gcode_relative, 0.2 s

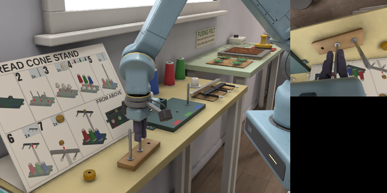R 522 80 62, 0 0 -100, 54 84 0, 14. Camera 504 806 420, 0 -95 -32, -100 0 -1

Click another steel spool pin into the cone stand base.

G91 G1 X0.0 Y0.0 Z0.0 A0.0 B0.0 C0.0 S0.3
